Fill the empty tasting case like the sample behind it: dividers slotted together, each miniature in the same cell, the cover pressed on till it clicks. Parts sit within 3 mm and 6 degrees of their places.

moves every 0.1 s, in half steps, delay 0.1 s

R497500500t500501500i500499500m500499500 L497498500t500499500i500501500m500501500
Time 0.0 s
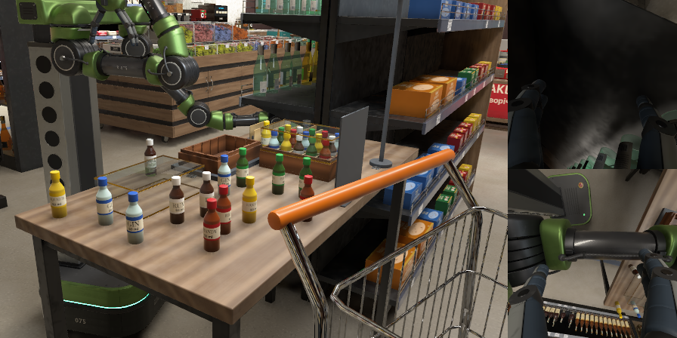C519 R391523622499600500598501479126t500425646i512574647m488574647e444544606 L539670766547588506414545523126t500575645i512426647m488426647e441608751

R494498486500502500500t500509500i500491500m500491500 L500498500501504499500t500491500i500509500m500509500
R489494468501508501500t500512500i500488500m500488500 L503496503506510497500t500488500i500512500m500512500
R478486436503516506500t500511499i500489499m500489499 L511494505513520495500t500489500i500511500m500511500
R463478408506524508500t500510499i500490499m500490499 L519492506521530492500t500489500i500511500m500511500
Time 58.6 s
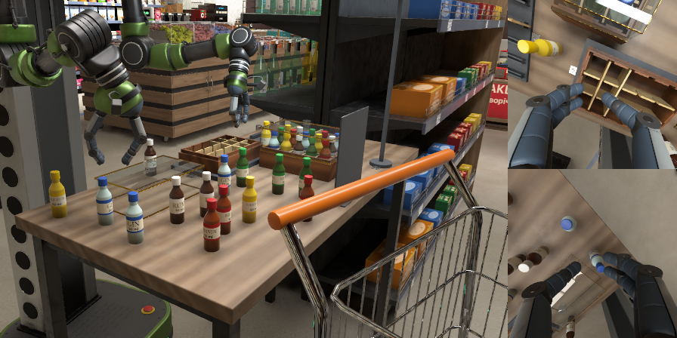C519 R433570469485599495406484470032t500475646i512524647m488524647e364532523 L493578599504599512475513404026t500522645i512479647m488479647e411532625

L553492559500456500500
L553494559500456500500
L555496559500454500500
L555496559500454498500
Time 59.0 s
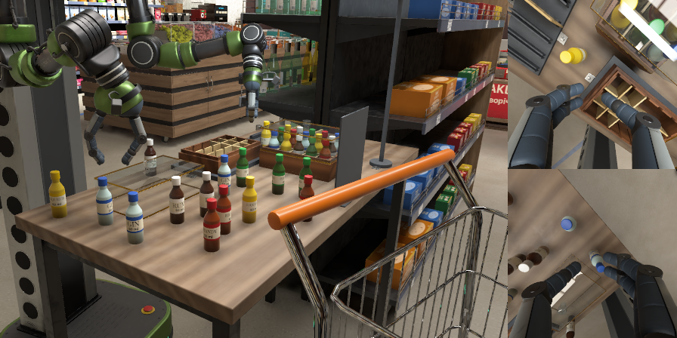C519 R433570469485599495406484470032t500475646i512524647m488524647e364532524 L503576610500599512502512401026t500522645i512479647m488479647e417531626

L553498559502454498500
L553498557500456500500
L553498557500456500500
L553500559500456500500
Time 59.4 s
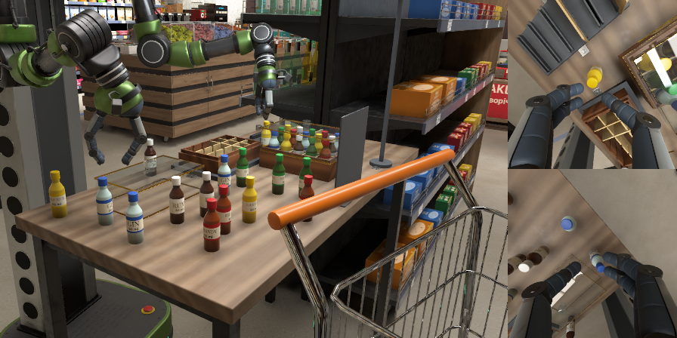C519 R433570469485599495406484470032t500475646i512524647m488524647e364532524 L513576620496599512530512405026t500522645i512479647m488479647e423530627

L553502559500454498500
L555504559500454498500
L553506559500456500500
L553512557502456500500
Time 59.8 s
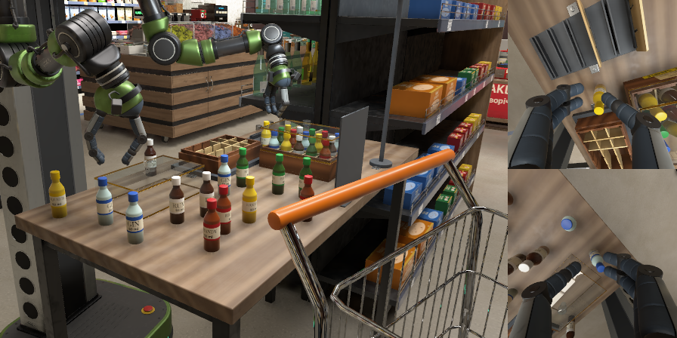C519 R433570469485599495406484470032t500475646i512524647m488524647e364532524 L522577630493599510555512417026t500522645i512479647m488479647e431528630

L553518557502456498500
L551532557500456498500
L548544554500460498500
L534552538500470500500
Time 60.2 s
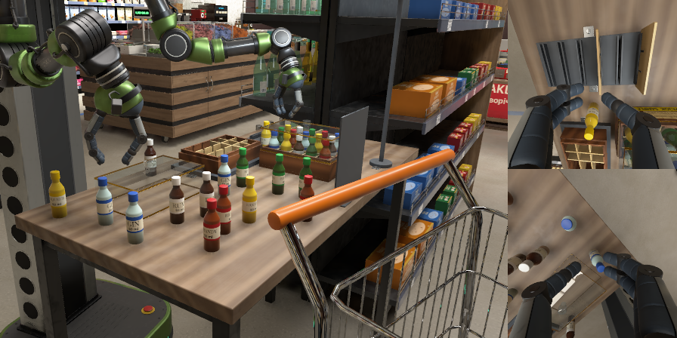C519 R433570469485599495406484470032t500475646i512524647m488524647e364532524 L532580641490599508575512436026t500522645i512479647m488479647e439525633

L519550522502482500500
L505534507
hold
L498502498500500498500
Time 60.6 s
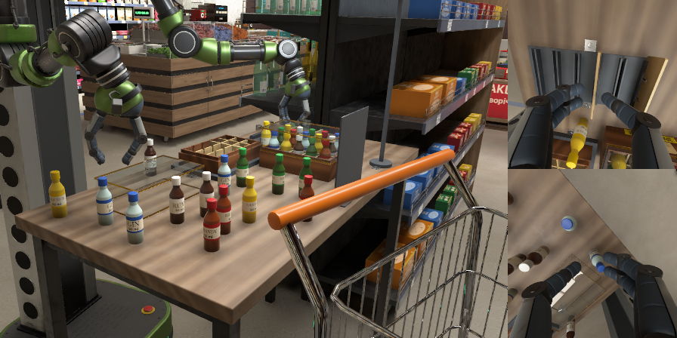C519 R433570469485599495406484470032t500475646i512524647m488524647e363532524 L537589646489599506584513447026t500522645i512479647m488479647e444523635

hold
hold
L496516501t500496500i500505500m500505500
L496532499500502498500t500495500i500506500m500506500
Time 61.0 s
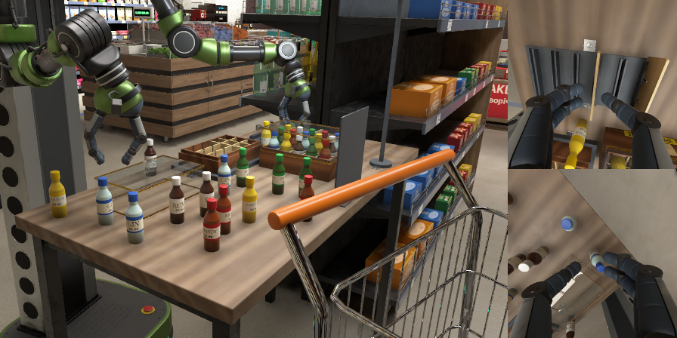C519 R433570469485599495406484470032t500475646i512524647m488524647e363532524 L537590646490599506584512447026t500522645i512479647m488479647e444523635

L496538499t500495500i500506500m500506500
L496534499t500495500i500506500m500506500
L498524498500500500500t500495500i500506500m500506500
L498516500t500495500i500506499m500506499
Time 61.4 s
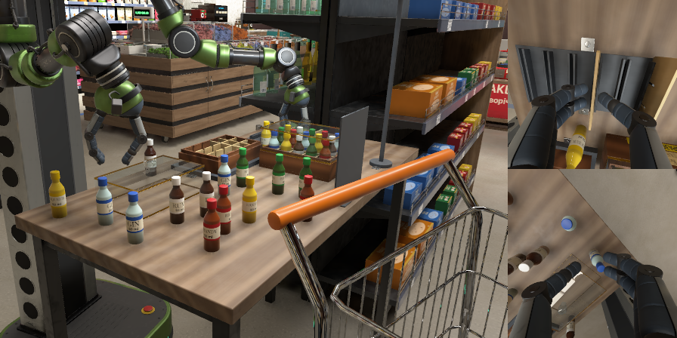C519 R433570469485599495406484470032t500475646i512524647m488524647e364532524 L537596646490599506584512446013t500516645i512486647m488486647e444523635

Lt500495500i500506499m500506499
Lt500495500i500506500m500506500
Lt500495500m500505500
L498494498t500495497i500503498m500503498
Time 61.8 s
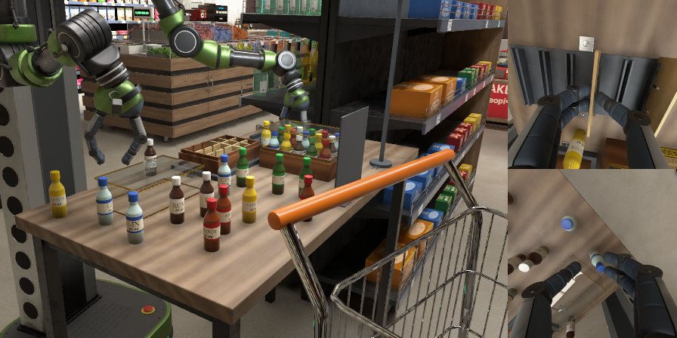C519 R433570469485599495406484470032t500475646i512524647m488524647e364532524 L537598646490599506584512446002t500511646i512492647m488492647e445522635

L498480498t500486492i500510494m500510494
L498456498t500478487i500517491m500516491
L496420499t500478487i500518491m500518491
L491392495500504500500i500518491m500518491
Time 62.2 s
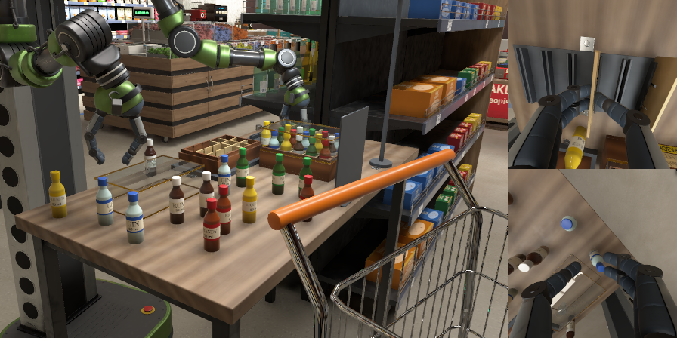C519 R433570469485599495406484470032t500475646i512524647m488524647e363532524 L537595646490599506584512446000t500508644i512493646m488493646e444523635

L479382481500514500500
L462390463500526500500
L448414445500536500500
L439438438502542498500
